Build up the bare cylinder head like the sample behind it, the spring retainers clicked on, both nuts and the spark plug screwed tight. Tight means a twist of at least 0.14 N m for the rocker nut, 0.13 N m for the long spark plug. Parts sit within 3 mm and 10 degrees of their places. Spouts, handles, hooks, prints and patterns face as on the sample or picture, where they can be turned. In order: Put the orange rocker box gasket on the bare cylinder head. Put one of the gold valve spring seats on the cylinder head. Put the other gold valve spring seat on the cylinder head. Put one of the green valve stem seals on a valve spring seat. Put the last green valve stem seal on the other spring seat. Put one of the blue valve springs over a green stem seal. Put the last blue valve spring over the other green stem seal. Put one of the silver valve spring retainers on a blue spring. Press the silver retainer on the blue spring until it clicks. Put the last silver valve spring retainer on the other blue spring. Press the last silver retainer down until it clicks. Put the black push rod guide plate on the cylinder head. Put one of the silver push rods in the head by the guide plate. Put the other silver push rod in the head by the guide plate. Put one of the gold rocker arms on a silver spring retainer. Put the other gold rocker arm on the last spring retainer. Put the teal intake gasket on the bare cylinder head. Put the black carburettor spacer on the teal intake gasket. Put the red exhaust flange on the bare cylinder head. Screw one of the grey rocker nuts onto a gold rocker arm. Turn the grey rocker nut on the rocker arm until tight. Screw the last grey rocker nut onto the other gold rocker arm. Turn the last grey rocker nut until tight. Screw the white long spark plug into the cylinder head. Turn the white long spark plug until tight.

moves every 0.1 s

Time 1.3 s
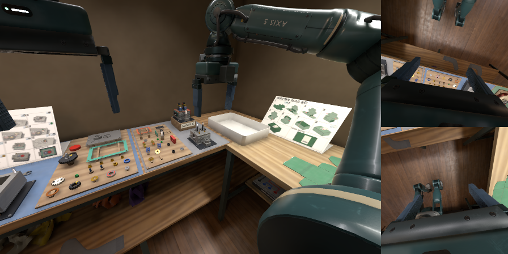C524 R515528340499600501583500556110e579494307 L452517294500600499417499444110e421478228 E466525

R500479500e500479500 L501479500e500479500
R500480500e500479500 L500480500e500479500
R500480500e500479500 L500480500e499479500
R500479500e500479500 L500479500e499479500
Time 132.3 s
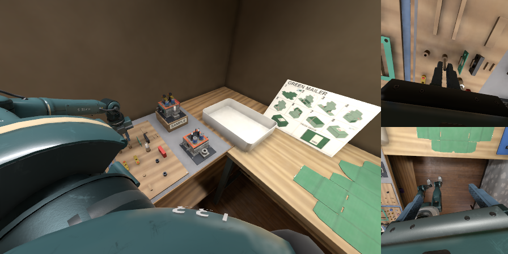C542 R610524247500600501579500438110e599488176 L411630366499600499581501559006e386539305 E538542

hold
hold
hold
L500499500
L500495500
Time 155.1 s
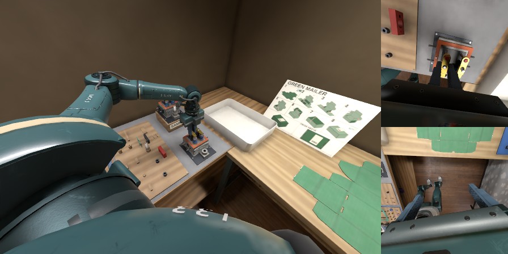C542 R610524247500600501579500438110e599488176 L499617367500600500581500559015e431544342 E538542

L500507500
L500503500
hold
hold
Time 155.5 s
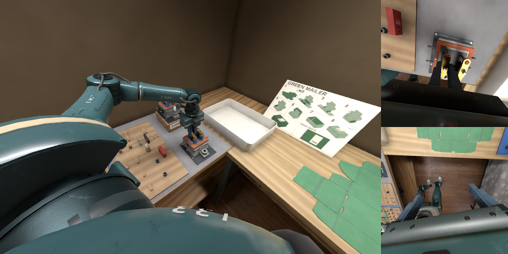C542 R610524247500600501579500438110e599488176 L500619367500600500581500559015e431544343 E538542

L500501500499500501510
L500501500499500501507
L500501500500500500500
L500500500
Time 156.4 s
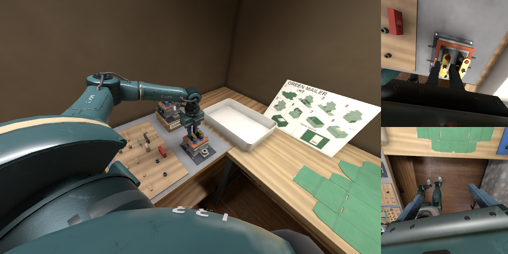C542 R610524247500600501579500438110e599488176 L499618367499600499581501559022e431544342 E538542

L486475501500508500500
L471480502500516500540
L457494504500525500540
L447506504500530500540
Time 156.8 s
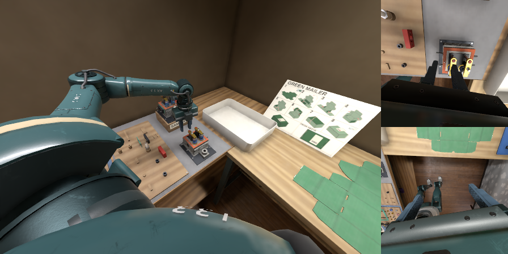C542 R610524247500600501579500438110e599488176 L491611368499600500589501545032e421542339 E538542

L444510504500532500540
L445510504500532501534
L445510504500532501500
L445510504500532500500
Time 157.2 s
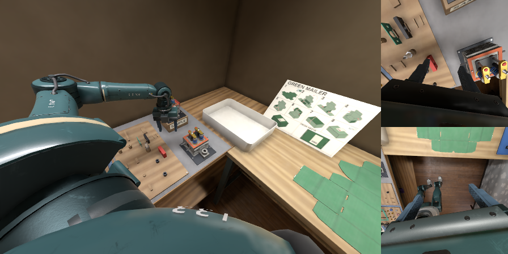C542 R610524247500600501579500438110e599488176 L469614370499600500600501501068e406541329 E538542

L445510504500532500500
L444510504500532501500
L445510504500532501500
L444510504500533500500
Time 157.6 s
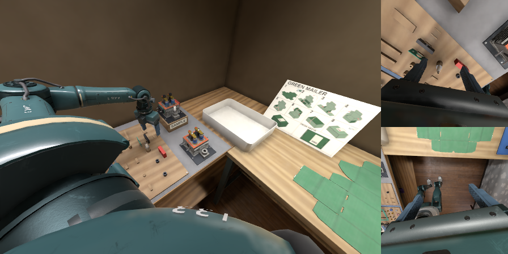C542 R610524247500600501579500438110e599488176 L445619371499600500590501457080e395540318 E538542

L445510504500533500500e484498480
L452516504500528500500e490500487
L467526503500520500500e497501497
L481529502500512500500e504501504
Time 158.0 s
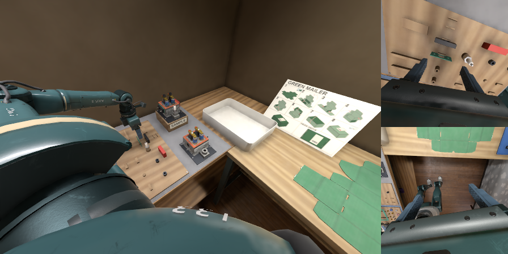C542 R610523247500600501579500438110e599488176 L423625373500600500563500422080e391539313 E538542

L492524501e506502506
L498514500e504502505
L501506500e503501502
Le501500500
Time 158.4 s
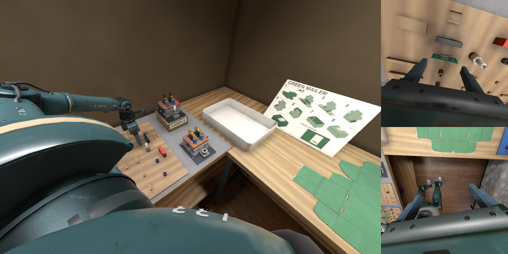C542 R610524247500600501579500438110e599488176 L421633373499600499559500419080e393540315 E538542

hold
hold
L500502500
L500505500500501500500
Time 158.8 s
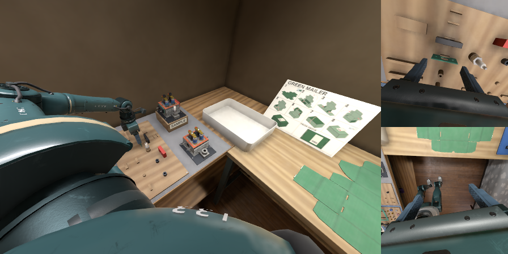C542 R610524247500600501579500438110e599488176 L421633373499600500559500419080e393540315 E538542

L499509500
L499512500
L500513500
L501512500
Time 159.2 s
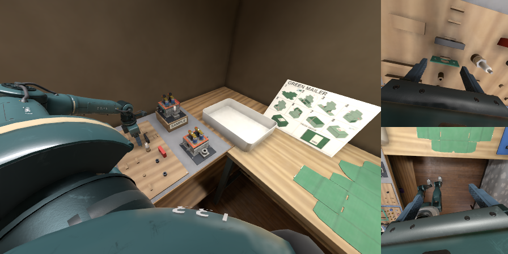C542 R610524247500600501579500438110e599488176 L421637373499600500559500419080e394541317 E538542

L500509500
L500507500
L500504500
hold
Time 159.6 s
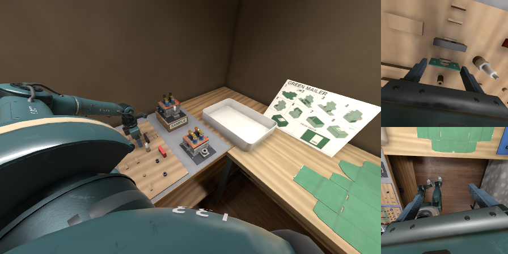C542 R610524247500600501579500438110e599488176 L421641373500600500559500419080e395541318 E538542

hold
L500500500500500500487
hold
hold
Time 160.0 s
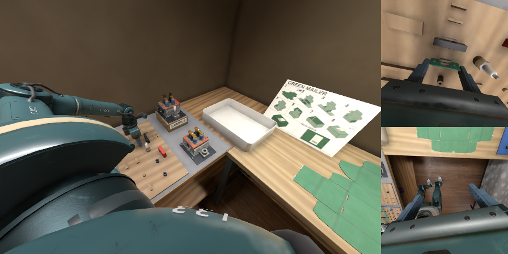C542 R610524247500600501579500438110e599488176 L421641373500600500559500419070e395541318 E538542

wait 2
L500500500500500500496
L500499500
L500494500
L500486500
L500475500
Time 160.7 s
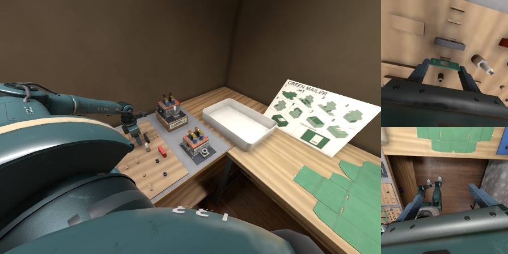C542 R610524247500600501579500438110e599488176 L421637373500600500559500419070e394541317 E538542

L501464499
L505455498
Re500499500 L512455496499500500500e491500487
L529473492
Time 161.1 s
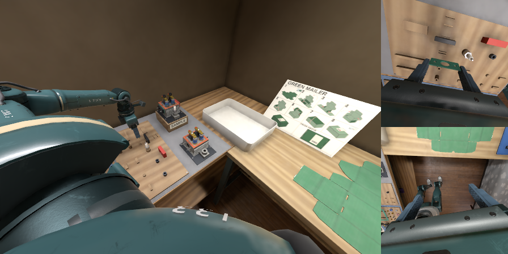C542 R610524247500600501579500438110e599488176 L423621373499600500559500419070e390539311 E538542

L545493488
L554505485
L555507485
L555507485
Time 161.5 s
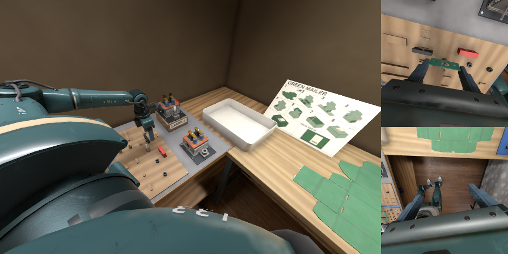C542 R610524247500600501579500438110e599488176 L446621366499600499559500419070e394540317 E538542

L555506485
L555505485
L555505485
L554505485
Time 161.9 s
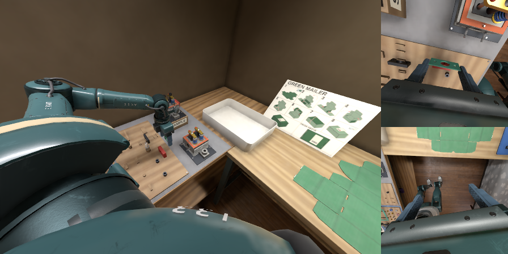C542 R610524247501600501579500438110e599488176 L466623361499600499559500419070e404542327 E538542

L552507486e534504526
L541517489
L529526493
L513527496
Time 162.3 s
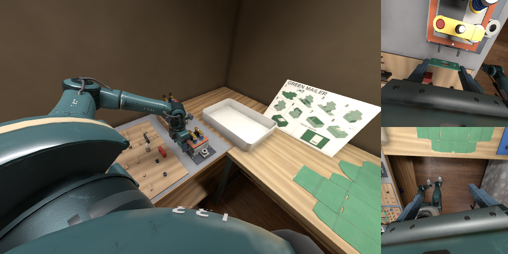C542 R610524247500600501579500438110e599488176 L484631355499600499559500419070e417545336 E538542

L504520499
L500510500501500500500
hold
hold
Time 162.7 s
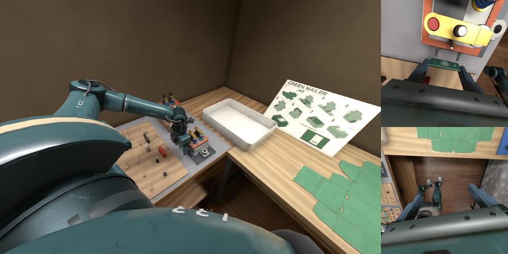C542 R610524247500600501579500438110e599488176 L485635355499600500559500419070e420547337 E538542

hold
L502500502
L504500503
L506499504
L506499504
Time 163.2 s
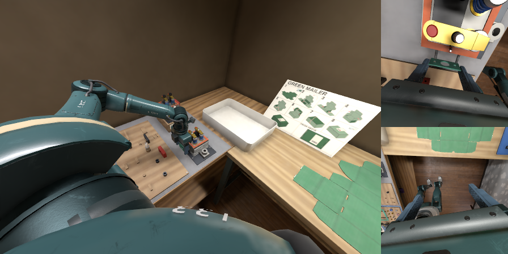C542 R610524247500600501579500438110e599488176 L486635356499600500559500419070e421547338 E538542

L507500505
L507500505
L508500506
L509500508
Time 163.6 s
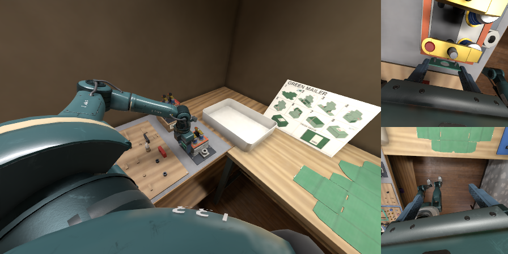C542 R610524247500600501579500438110e599488176 L489635358499600500559500419070e424548339 E538542

L509500506
L506500504
L503500502
hold
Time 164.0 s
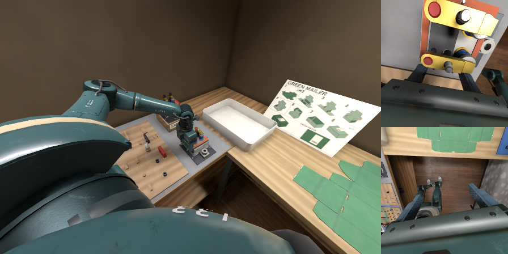C542 R610524247500600501579500438110e599488176 L492635360499600500559500419070e427548340 E538542

hold
L500500501500500500510
L500500501499500500506
hold
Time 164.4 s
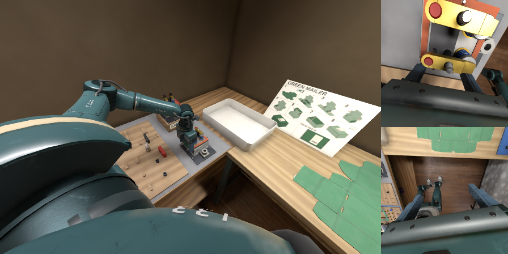C542 R610524247500600501579500438110e599488176 L492635361499600499559500419076e427548341 E538542

hold
hold
hold
L501497500
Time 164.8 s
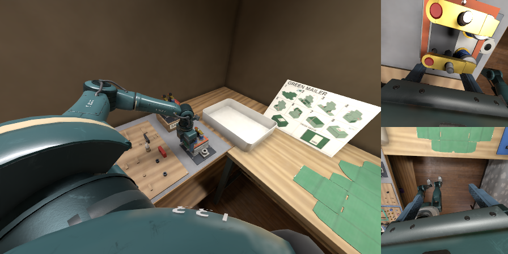C542 R610524247500600501579500438110e599488176 L492635361499600499559500419076e427548341 E538542

L501492500
L500482501
L498469501
L487470504
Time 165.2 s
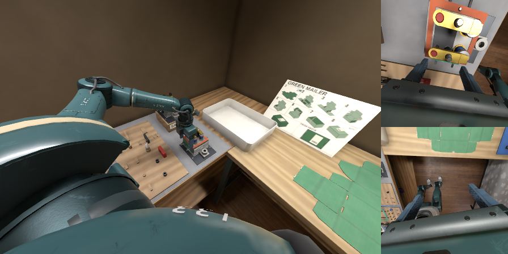C542 R610524247500600501579500438110e599488176 L491626361499600499559500419076e425546340 E538542

L469484509
L456499513500500500500
L452507515
L450510515
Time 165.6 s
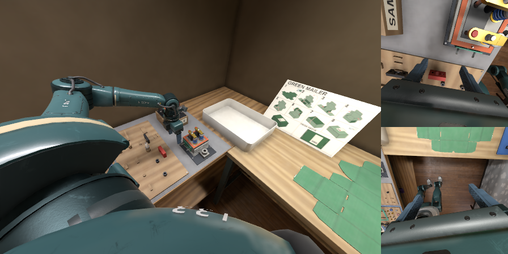C542 R610524247500600501579500438110e599488176 L474625366499600499559500419076e413544334 E538542

L450511515
L451510515
L451510515
L451510515
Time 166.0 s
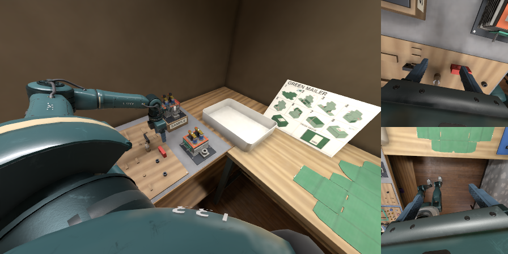C542 R610524247500600501579500438110e599488176 L456629372499600499559500419076e404543327 E538542

L451511515
L454510514
L457509513
L466506511
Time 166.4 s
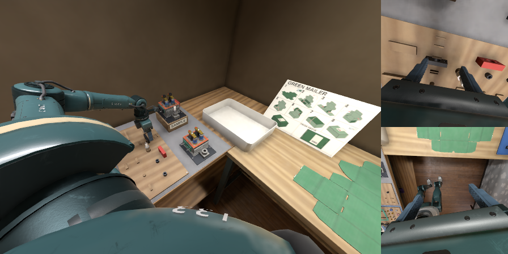C542 R610524247500600501579500438110e599488176 L437633378499600499559500419076e400543323 E538542

L478504507
L488502504
hold
hold
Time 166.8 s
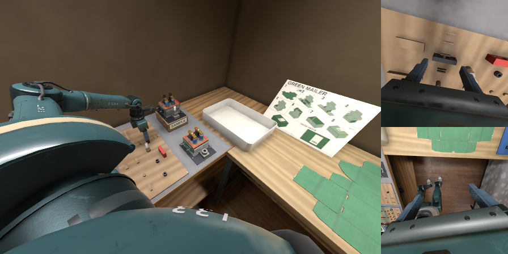C542 R610524247500600501579500438110e599488176 L430634380499600499559500419076e399542322 E538542

L500500500
hold
L500502500
L500505500
L500508500
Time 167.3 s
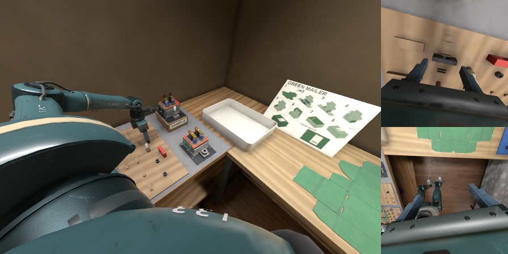C542 R610524247500600501579500438110e599488176 L430635380499600499559500419076e399543323 E538542

L500510500
L501512500
L501513500
L500511500
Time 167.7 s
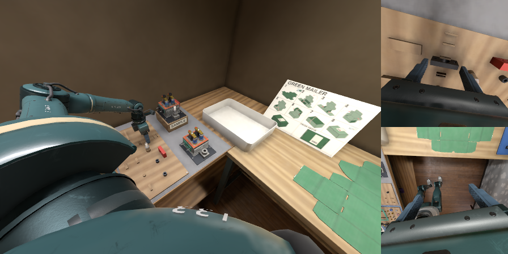C542 R610524247500600501579500438110e599488176 L430640380499600499559500419076e401544324 E538542

L499508500
L500506500
hold
hold
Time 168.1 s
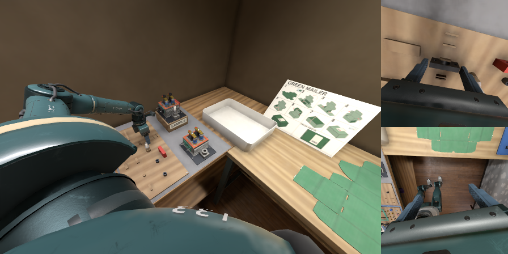C542 R610524247500600501579500438110e599488176 L430643380499600499559500419076e402545325 E538542

hold
L500499500500500500481
hold
hold
hold
